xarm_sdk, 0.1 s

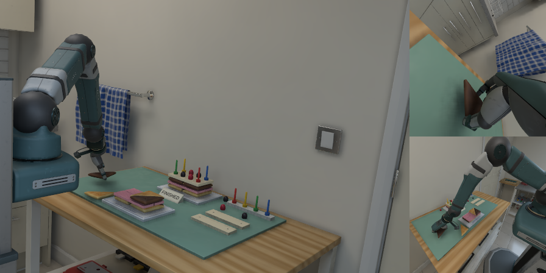R 559 378 51, 33 -16 -93, 44 90 1, 35, tips 15 12 125, 15 79 126, 6 43 71. Base. Camera -469 -996 572, 76 63 -19, 65 -75 10
arm.set_servo_cartesian([559.4, 378.3, 51.0, 179.6, 21.7, 153.5])
arm.set_gripper_position(306)
arm.move_thumb(15.2, 11.6, 124.7)
arm.move_index(15.1, 79.2, 125.7)
arm.move_middle(6.3, 43.2, 71.2)
base.move(0.0, 0.0, 0.0)

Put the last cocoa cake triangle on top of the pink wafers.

arm.set_servo_cartesian([546.6, 333.4, 62.8, 179.9, 21.4, 151.1])
arm.set_gripper_position(279)
arm.move_thumb(15.3, 12.9, 124.8)
arm.move_index(15.2, 77.0, 125.7)
arm.move_middle(6.3, 43.2, 71.0)
